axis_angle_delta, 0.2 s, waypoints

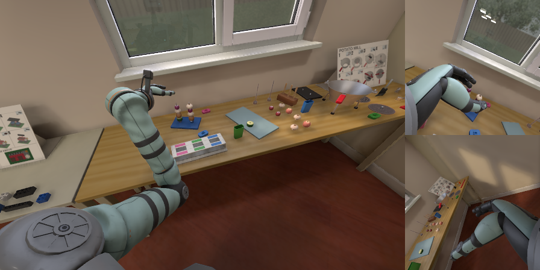R 339 -407 343, 64 72 -29, 64 -70 -32, 81, tips 13 -10 103, 18 89 104, 3 90 105. L 519 406 343, 90 -25 -36, -27 -96 0, 42, tips 13 -13 105, 18 -67 105, 4 -68 105. Base. Head 29 33. Camera 161 42 562, 62 41 -67, 48 -87 -9

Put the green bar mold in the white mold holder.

right position: 0.0 0.0 0.0; rotation: -0.59 -0.78 -0.19 0.1
left position: 2.8 -3.0 -3.0; rotation: -0.08 0.22 -0.97 0.9; gripper: 3.0; thumb: 0.0 -0.3 0.0; index: 0.0 0.3 0.0; middle: 0.0 0.2 0.0
